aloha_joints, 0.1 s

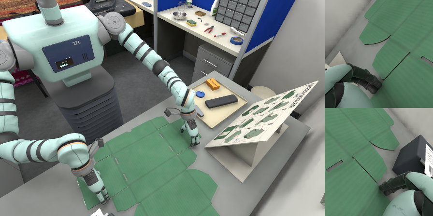R joints 52 33 -31 92 65 -110 83, 583 -168 840, -16 2 -99, 98 -11 -16, 81, tips 13 -10 103, 18 90 104, 4 91 105. L joints 55 32 -22 73 64 -95 47, 641 221 838, -15 2 -99, -98 11 16, 60, tips 13 -3 105, 18 -77 105, 4 -76 105. Torso joints 213. Base. Camera 853 -134 1484, -48 45 -75, 65 76 3
[0.960, 0.552, -0.379, 1.281, 1.112, -1.663, 0.824, 0.75, 0.013, -0.003, 0.105, 0.018, -0.077, 0.105, 0.004, -0.076, 0.105, 0.906, 0.572, -0.542, 1.598, 1.138, -1.923, 1.444, 1.00, 0.013, -0.010, 0.103, 0.018, 0.090, 0.104, 0.004, 0.091, 0.105, 0.213, 0.000, 0.000, 0.000]

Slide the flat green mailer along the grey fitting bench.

[0.867, 0.578, -0.374, 1.475, 1.148, -1.780, 0.964, 0.73, 0.013, -0.003, 0.105, 0.018, -0.074, 0.105, 0.004, -0.075, 0.105, 0.839, 0.615, -0.529, 1.723, 1.190, -1.978, 1.480, 1.00, 0.013, -0.010, 0.103, 0.018, 0.089, 0.104, 0.004, 0.087, 0.106, 0.213, 0.000, 0.000, 0.000]
